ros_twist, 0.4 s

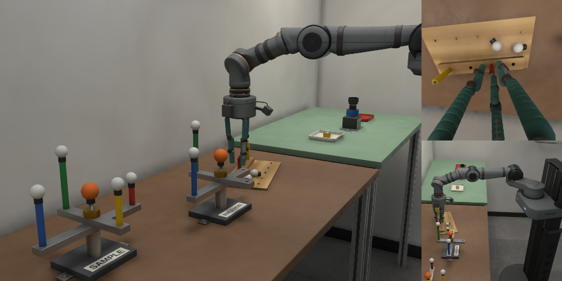R 671 -192 857, -1 0 -100, -63 78 1, 32. Base. Camera 327 1143 1253, 30 -92 -24, -95 -31 0

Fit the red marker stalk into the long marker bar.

twist: {linear: {x: 0.000, y: -0.001, z: -0.022}, angular: {x: 0.02, y: 0.00, z: 0.00}}
gripper: {position: 0.000}
cmd_vel: {linear: {x: 0.000, y: 0.000}, angular: {z: 0.000}}
